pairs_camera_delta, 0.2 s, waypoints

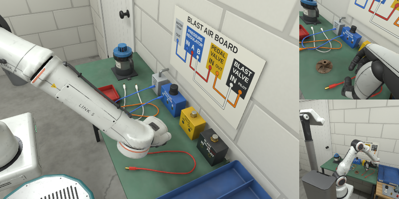R -26 166 853, -21 58 79, 61 -55 57, 11, tips 24 44 154, 25 90 157, 9 62 105, -14 57 94, -30 56 85. Base. Camera 796, 1 -74 -67

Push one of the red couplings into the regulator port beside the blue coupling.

position x=+0 y=+15 z=-8 rotation rx=-0.5 ry=-6.5 rz=-5.4 grip=+1 thumb thumb_x=+0 thumb_y=+0 thumb_z=+0 index index_x=-1 index_y=+0 index_z=-1 middle middle_x=-1 middle_y=+0 middle_z=-1 ring ring_x=+0 ring_y=+0 ring_z=+0 little little_x=+0 little_y=+0 little_z=+0 | base forward=+0 left=+0 turn_left=+0.0
